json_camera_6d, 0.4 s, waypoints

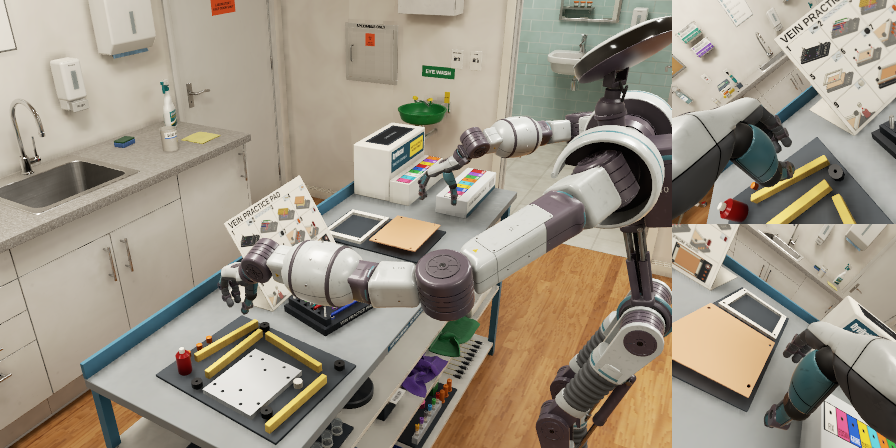R 376 -97 2198, 3 90 44, -85 -21 49, 100, tips 22 -2 153, 30 119 155, 6 119 154. L -262 216 1625, -9 84 54, 72 43 -55, 26, tips 21 -35 153, 34 -81 155, 9 -81 154. Base. Camera 1023, -3 -90 -44
{"right": {"position": [0.376, -0.097, 2.198], "rotation": [-0.528, 0.390, -0.754, -0.849, -0.210, 0.486], "gripper": 0.100, "thumb": [0.022, -0.002, 0.153], "index": [0.030, 0.119, 0.155], "middle": [0.006, 0.119, 0.154]}, "left": {"position": [-0.262, 0.216, 1.625], "rotation": [0.689, -0.338, 0.642, 0.719, 0.430, -0.546], "gripper": 0.026, "thumb": [0.021, -0.035, 0.153], "index": [0.034, -0.081, 0.155], "middle": [0.009, -0.081, 0.154]}, "base": [0.000, 0.000, 0.000]}

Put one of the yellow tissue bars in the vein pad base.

{"right": {"position": [0.375, -0.097, 2.198], "rotation": [-0.528, 0.389, -0.755, -0.849, -0.210, 0.486], "gripper": 0.100, "thumb": [0.022, -0.002, 0.153], "index": [0.030, 0.119, 0.155], "middle": [0.006, 0.118, 0.154]}, "left": {"position": [-0.298, 0.274, 1.624], "rotation": [0.679, -0.334, 0.653, 0.721, 0.470, -0.510], "gripper": 0.026, "thumb": [0.021, -0.034, 0.153], "index": [0.034, -0.081, 0.155], "middle": [0.009, -0.081, 0.154]}, "base": [0.000, 0.000, 0.000]}
